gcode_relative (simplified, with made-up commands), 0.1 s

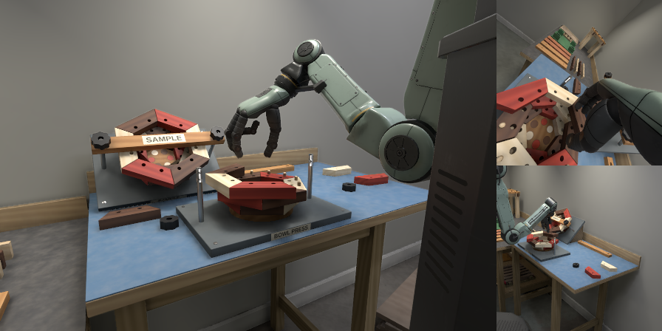R 330 356 167, 10 13 -99, -40 91 8, 57, tips 19 18 149, 30 94 150, 8 94 150, -13 49 80. Base. Camera -355 251 281, 96 17 -22, 17 -99 -1

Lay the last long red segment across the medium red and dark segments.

G91 G1 X18.1 Y-16.3 Z-2.0 A-0.2 B0.3 C-4.1 S56.8
